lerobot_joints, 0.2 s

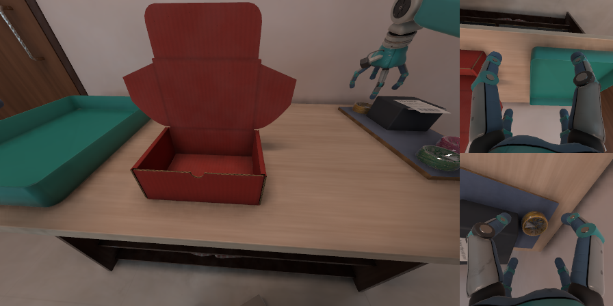R joints 33 61 -1 59 39 -90 32, 478 -713 893, 14 -31 -94, 61 -72 33, 102, tips 0 -58 123, 57 0 123, 0 57 123, -57 0 123. L joints 36 48 -24 136 54 -103 -4, 409 221 950, 42 -17 -89, -31 90 -32, 126, tips 0 73 123, 73 0 123, 0 -73 123, -73 0 123. Torso joints 430. Base. Head -23 38. Camera 156 -34 1035, 73 -31 -61, -39 -92 0
{"right_j1.pos": 33.3, "right_j2.pos": 61.3, "right_j3.pos": -0.7, "right_j4.pos": 59.1, "right_j5.pos": 38.9, "right_j6.pos": -89.5, "right_j7.pos": 32.0, "right_grip.pos": 81, "right_thumb_x.pos": 0.0, "right_thumb_y.pos": -58.0, "right_thumb_z.pos": 123.2, "right_index_x.pos": 57.2, "right_index_y.pos": 0.0, "right_index_z.pos": 123.2, "right_middle_x.pos": 0.0, "right_middle_y.pos": 57.2, "right_middle_z.pos": 123.2, "right_ring_x.pos": -57.2, "right_ring_y.pos": 0.0, "right_ring_z.pos": 123.1, "left_j1.pos": 35.8, "left_j2.pos": 47.7, "left_j3.pos": -23.8, "left_j4.pos": 135.7, "left_j5.pos": 54.3, "left_j6.pos": -103.2, "left_j7.pos": -3.8, "left_grip.pos": 100, "left_thumb_x.pos": 0.0, "left_thumb_y.pos": 72.7, "left_thumb_z.pos": 123.1, "left_index_x.pos": 72.8, "left_index_y.pos": 0.0, "left_index_z.pos": 123.1, "left_middle_x.pos": 0.0, "left_middle_y.pos": -72.8, "left_middle_z.pos": 123.1, "left_ring_x.pos": -72.8, "left_ring_y.pos": 0.0, "left_ring_z.pos": 123.1, "t1.pos": 429.5, "forward.pos": 0.0, "left.pos": 0.0, "turn_left.pos": 0.0, "pan.pos": -23.2, "tilt.pos": 37.8}

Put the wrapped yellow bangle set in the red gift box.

{"right_j1.pos": 32.5, "right_j2.pos": 61.7, "right_j3.pos": -0.2, "right_j4.pos": 59.8, "right_j5.pos": 39.3, "right_j6.pos": -89.7, "right_j7.pos": 31.9, "right_grip.pos": 81, "right_thumb_x.pos": 0.0, "right_thumb_y.pos": -57.5, "right_thumb_z.pos": 122.6, "right_index_x.pos": 57.5, "right_index_y.pos": 0.0, "right_index_z.pos": 123.1, "right_middle_x.pos": 0.0, "right_middle_y.pos": 57.5, "right_middle_z.pos": 123.1, "right_ring_x.pos": -57.6, "right_ring_y.pos": 0.0, "right_ring_z.pos": 123.1, "left_j1.pos": 35.2, "left_j2.pos": 48.3, "left_j3.pos": -23.2, "left_j4.pos": 136.5, "left_j5.pos": 54.5, "left_j6.pos": -103.6, "left_j7.pos": -2.9, "left_grip.pos": 100, "left_thumb_x.pos": 0.0, "left_thumb_y.pos": 72.7, "left_thumb_z.pos": 123.1, "left_index_x.pos": 72.8, "left_index_y.pos": 0.0, "left_index_z.pos": 123.1, "left_middle_x.pos": 0.0, "left_middle_y.pos": -72.8, "left_middle_z.pos": 123.1, "left_ring_x.pos": -72.8, "left_ring_y.pos": 0.0, "left_ring_z.pos": 123.1, "t1.pos": 429.5, "forward.pos": 0.2, "left.pos": -0.9, "turn_left.pos": 0.8, "pan.pos": -23.2, "tilt.pos": 37.8}
